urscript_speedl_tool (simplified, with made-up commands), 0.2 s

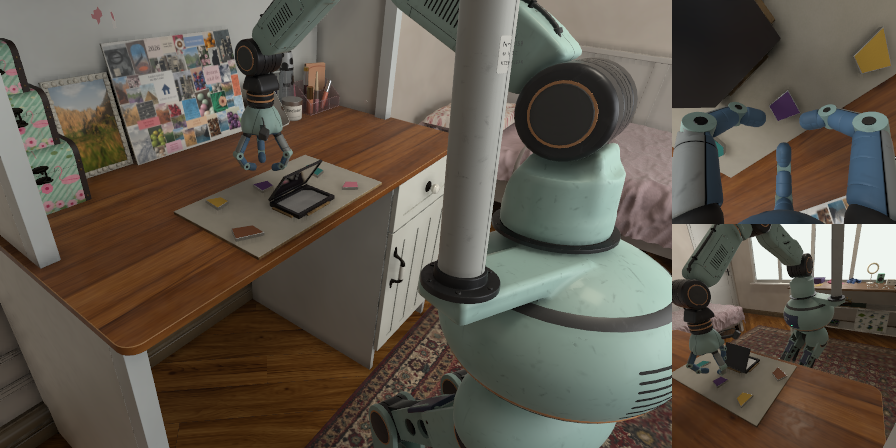R -150 451 988, 0 100 0, -95 0 31, 41, tips 0 -30 134, 24 14 132, -24 14 132. Base. Camera 515, 3 52 85, 100 -5 0

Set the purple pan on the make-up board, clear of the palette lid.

speedl(in_tool([-0.002, 0.007, 0.119, 0.00, 0.00, 0.03]), a=5)
rq_move(174)
set_thumb([0.000, 0.000, 0.000])
set_index([0.000, 0.000, 0.000])
set_middle([0.000, 0.000, 0.000])
set_base([0.000, 0.000, 0.00])
